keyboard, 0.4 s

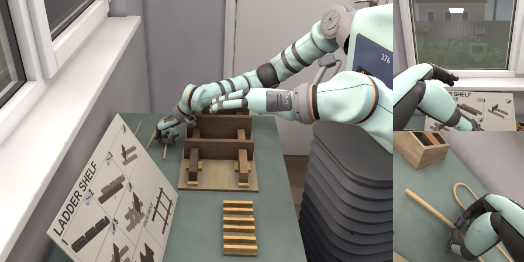R -106 762 1141, 0 100 0, -99 0 12, 0, tips 15 31 91, 16 45 92, 5 36 58. L 74 348 638, -43 60 67, 90 30 31, 81, tips 13 10 103, 18 -89 104, 3 -89 105. Base. Camera 764, 0 53 85, 100 1 0

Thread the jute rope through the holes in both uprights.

R> a12 r19 s28 k1 q16 j4 middle 0 0 -3
